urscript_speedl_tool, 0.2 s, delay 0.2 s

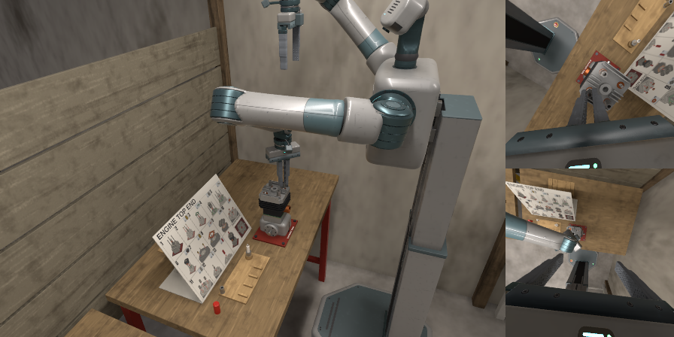R 120 272 1228, 0 100 0, 41 0 91, 128. L 81 735 1133, 0 100 0, -95 0 -32, 13. Base. Camera 977, -3 50 86, 100 6 0

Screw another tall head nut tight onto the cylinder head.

speedl(in_tool([0.000, 0.000, 0.000, 0.00, 0.00, 0.00]), a=5) # right
rq_move(0) # right
speedl(in_tool([0.000, 0.000, 0.000, 0.03, -0.01, 0.23]), a=5) # left
rq_move(209) # left
set_base([0.000, 0.000, 0.00])
